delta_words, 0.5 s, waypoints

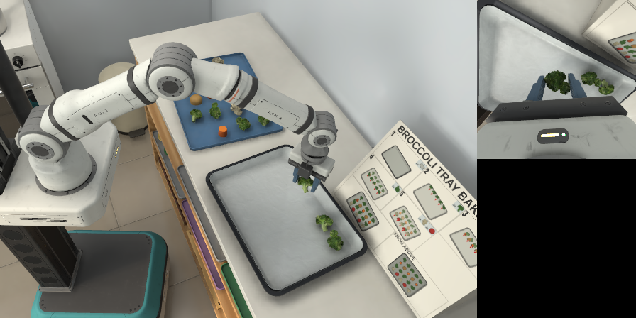R 223 939 679, 0 100 1, 84 1 -55, 46. Base. Camera 1030, 3 78 63, 100 -4 0

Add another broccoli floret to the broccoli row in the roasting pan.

R right 25 down 15 near 20 ccw 1 close 4 B500500500
